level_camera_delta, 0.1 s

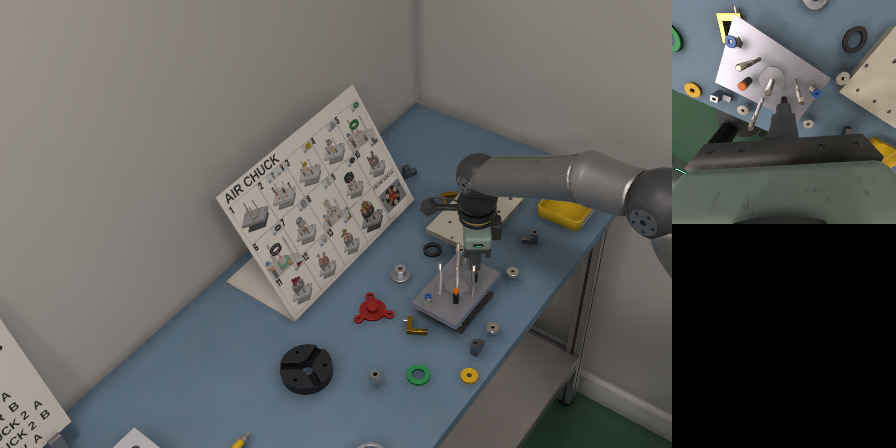R 160 1155 1051, 0 100 0, 7 0 100, 0. Base. Camera 1256, -6 70 71, 100 9 0

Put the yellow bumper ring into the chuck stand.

R500489500500500500500 B500500500
